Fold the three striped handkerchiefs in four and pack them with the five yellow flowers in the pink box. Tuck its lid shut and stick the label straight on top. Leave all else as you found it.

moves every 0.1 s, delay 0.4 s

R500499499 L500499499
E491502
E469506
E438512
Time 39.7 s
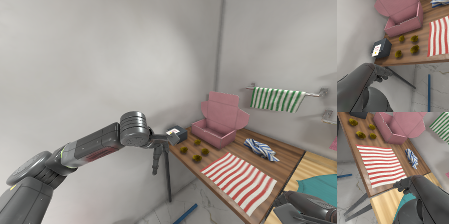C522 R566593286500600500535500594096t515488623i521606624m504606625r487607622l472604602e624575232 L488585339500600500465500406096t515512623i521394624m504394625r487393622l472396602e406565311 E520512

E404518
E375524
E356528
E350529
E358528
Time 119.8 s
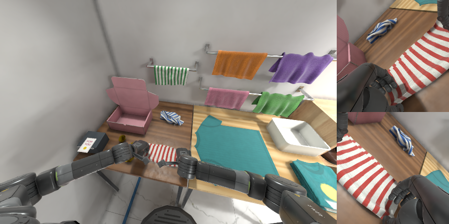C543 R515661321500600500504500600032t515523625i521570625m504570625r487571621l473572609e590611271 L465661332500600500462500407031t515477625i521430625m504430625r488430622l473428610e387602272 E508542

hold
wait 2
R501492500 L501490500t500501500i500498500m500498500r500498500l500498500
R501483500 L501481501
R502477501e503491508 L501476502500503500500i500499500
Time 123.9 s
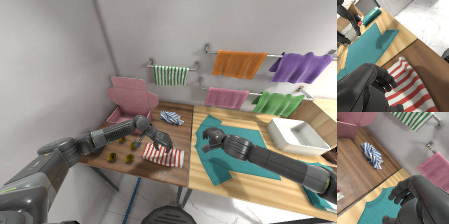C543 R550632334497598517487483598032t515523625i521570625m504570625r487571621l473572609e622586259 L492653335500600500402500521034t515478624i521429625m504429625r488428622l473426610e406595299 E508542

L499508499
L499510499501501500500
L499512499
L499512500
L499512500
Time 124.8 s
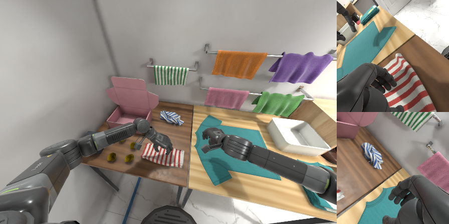C543 R550632334497598517487483598032t515523625i521570625m504570625r487571621l473572609e622586259 L491659335500600500402500522039t515480624i521426625m504426625r488426622l473423610e407598299 E508542

hold
hold
L500499500
L500501500
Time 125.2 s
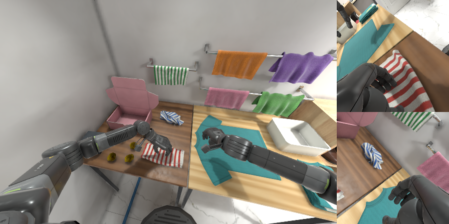C543 R550632334497598517487483598032t515523625i521570625m504570625r487571621l473572609e622586259 L491663335500600500402500522039t515480624i521426625m504426625r488426622l473423610e408599298 E508542

L500502500
L500504499
L499504499
L499505499
hold
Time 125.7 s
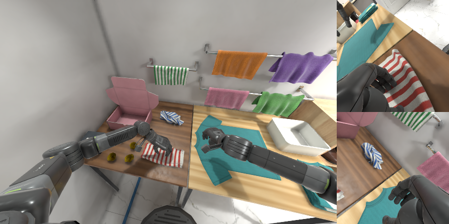C543 R550632334497598517487483598032t515523625i521570625m504570625r487571621l473572609e622586259 L491664336500600500402500521039t515480624i521426625m504426625r488426622l473423610e408599298 E508542

L499504499
Li500500501
hold
Lt500499500m501500501
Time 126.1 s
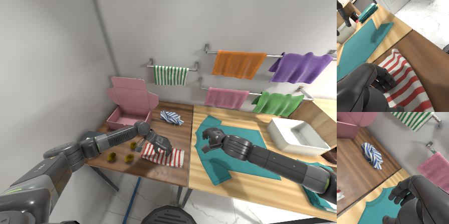C543 R550632334497598517487482598032t515523625i521570625m504570625r487571621l473572609e622586259 L491664336500600501402500521040t515481624i521426625m504426625r488426622l473423610e409600298 E508542

hold
Li500499500
Li500498500
L498504499t500494500i500505500m499505500r500505500l500503500
hold
Lm500505500r500506500l500503500
L498503499t500495500i500506500m500505500r500506500l500504500
Lt500495500i500506500m500505500r500506500
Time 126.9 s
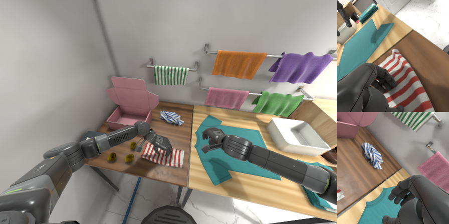C543 R550632334497598517487483598032t515523625i521570625m504570625r487571621l473572609e622586259 L491664336501600500402500521039t515481624i521427625m505426625r488426622l473423610e409600298 E508542

L498504499t500495500i500506500m500505500r500506500l500504500
Lt500495500i500506500m500505500r500506500l500505500
Lt500495500i500506500m500505500r500506500l500505500
Lt500495500i500507500m500505500r500506500l500506500
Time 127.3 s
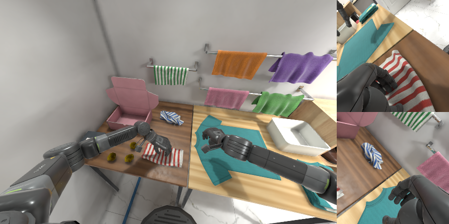C543 R550632334497598517487483598032t515523625i521570625m504570625r487571621l473572609e622586259 L491664336500600500402500521029t515476625i521431626m504432625r488433622l473427610e408600298 E508542

Lt500494500i500507500m500506500r500506500l500506500
Lt500494500i500507500m500506500r500506500l500506500
Lt500494500i500507500m500506500r500506500l500506500
Lt500494500i500508499m500506500r500506499l500506500
